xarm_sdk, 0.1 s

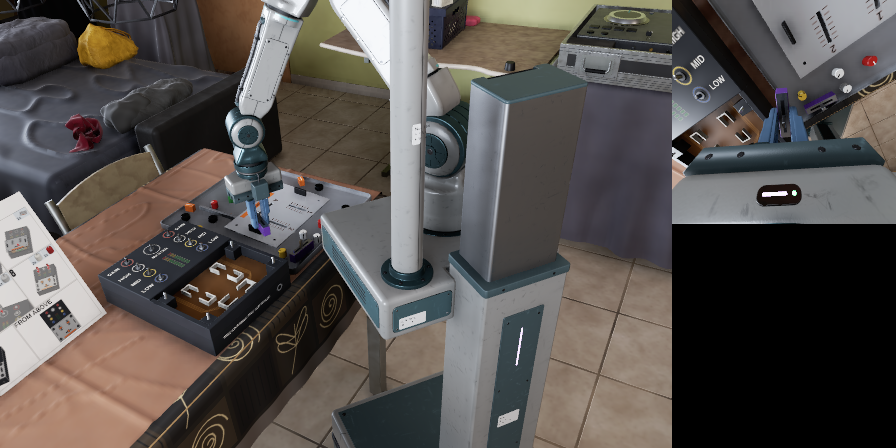R 303 313 119, 1 -1 -100, 12 -99 1, 15. Base. Camera -800 527 842, 78 -28 -56, -37 -93 -6
arm.set_servo_cartesian([303.3, 313.1, 118.7, 179.5, -0.5, 7.0])
arm.set_gripper_position(115)
base.move(0.0, 0.0, 0.0)

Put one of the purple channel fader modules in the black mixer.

arm.set_servo_cartesian([271.8, 362.6, 123.6, 179.8, -0.4, 22.0])
arm.set_gripper_position(0)
